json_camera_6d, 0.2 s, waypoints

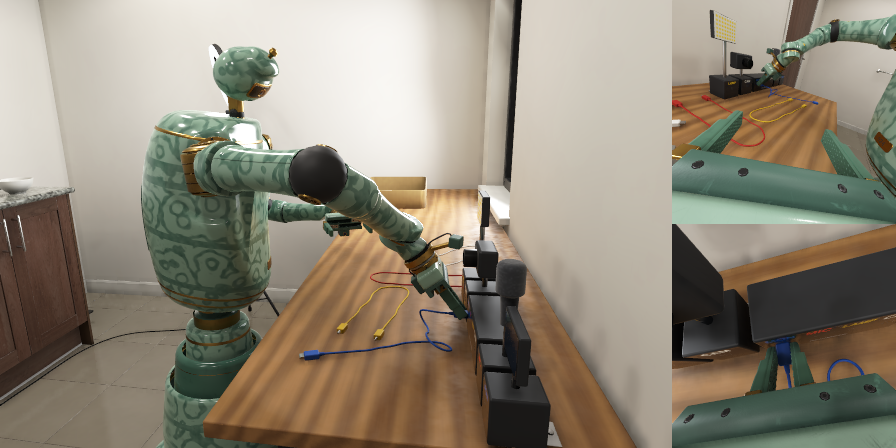R 261 181 976, 61 79 8, -19 24 -95, 19. L 44 20 1388, 21 30 -93, -98 8 -20, 110. Base. Camera 468, -3 -97 -24
{"right": {"position": [0.261, 0.181, 0.976], "rotation": [0.772, -0.565, -0.292, -0.188, 0.236, -0.954], "gripper": 0.019}, "left": {"position": [0.044, 0.020, 1.388], "rotation": [-0.015, -0.951, -0.310, -0.977, 0.079, -0.197], "gripper": 0.110}, "base": [0.000, 0.000, 0.000]}

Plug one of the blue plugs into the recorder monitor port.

{"right": {"position": [0.261, 0.181, 0.976], "rotation": [0.774, -0.563, -0.291, -0.186, 0.236, -0.954], "gripper": 0.035}, "left": {"position": [0.044, 0.020, 1.388], "rotation": [-0.015, -0.951, -0.310, -0.977, 0.080, -0.197], "gripper": 0.110}, "base": [0.000, 0.000, 0.000]}
